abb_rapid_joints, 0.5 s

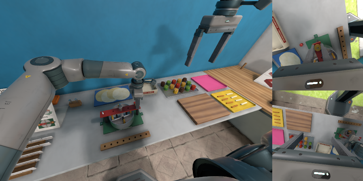R joints -6 129 23 108 -49 90 -152, 442 -428 418, 0 0 -100, 0 100 0, 128. L joints 97 -1 -98 94 -84 81 -8, 506 -143 122, 0 0 -100, -98 21 0, 27. Torso joints 704. Base. Camera 135 -26 599, 72 -21 -67, -28 -96 0
T_ROB_R: MoveAbsJ [-6.0,129.3,22.9,108.0,-48.6,89.9,-151.7], vmax, fine, tool0;
T_ROB_R: g_MoveTo 128.0;
T_ROB_L: MoveAbsJ [96.8,-1.5,-97.8,93.8,-83.9,81.2,-7.6], vmax, fine, tool0;
T_ROB_L: g_MoveTo 26.9;
Set_torso [703.7];
Set_base [0.0,0.0,0.0];

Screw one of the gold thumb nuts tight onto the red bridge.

T_ROB_L: MoveAbsJ [95.0,-1.3,-95.7,94.2,-86.0,84.0,-72.5], vmax, fine, tool0;
T_ROB_L: g_MoveTo 0.0;
Set_base [0.1,0.0,0.0];
